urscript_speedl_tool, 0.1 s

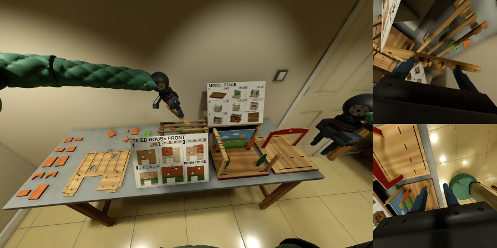R 580 434 345, 0 100 0, 9 0 -100, 40. L -57 415 598, 32 92 22, -60 1 80, 97. Base. Camera 726, 0 65 76, 100 0 0

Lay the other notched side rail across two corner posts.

speedl(in_tool([-0.004, 0.000, -0.003, 0.00, 0.00, 0.00]), a=5) # right
rq_move(162) # right
speedl(in_tool([-0.140, -0.169, 0.101, 0.10, -0.07, 0.23]), a=5) # left
rq_move(53) # left
set_base([0.000, 0.000, 0.00])
